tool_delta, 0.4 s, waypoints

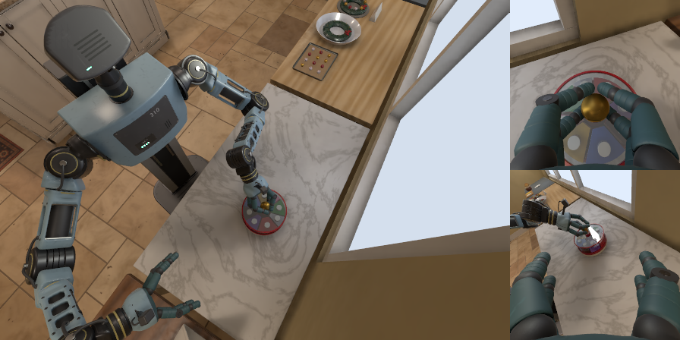R -180 648 -35, 67 53 53, 43 30 -85, 112, tips 19 -66 131, 19 66 131, -19 66 131, -19 -66 131. L 51 813 195, 42 68 -59, -81 0 -58, 3, tips 19 11 129, 19 -8 128, -19 -17 131, -19 17 131. Base. Camera 946, 1 92 39, 100 -1 0

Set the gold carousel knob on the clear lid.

R500500500500500500500 L496500504500500500504t500506501i500496501m500503498r500496498 B500500500
